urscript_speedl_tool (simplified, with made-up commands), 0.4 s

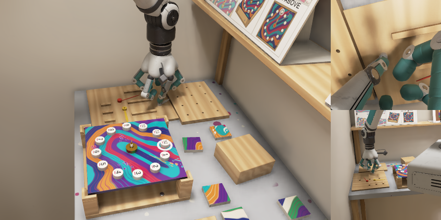R 4 478 715, 0 100 0, -66 1 75, 24, tips 0 -6 150, 26 -8 108, 16 22 108, -16 22 108, -25 -9 108. Base. Camera 510, 3 59 80, 100 -5 0

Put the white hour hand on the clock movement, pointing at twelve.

speedl(in_tool([-0.014, 0.026, 0.001, 0.00, 0.00, 0.00]), a=5)
rq_move(218)
set_thumb([0.000, 0.010, -0.005])
set_index([0.000, 0.000, 0.000])
set_middle([0.000, 0.000, 0.000])
set_ring([0.000, 0.000, 0.000])
set_little([0.000, 0.000, 0.000])
set_base([0.000, 0.000, 0.000])
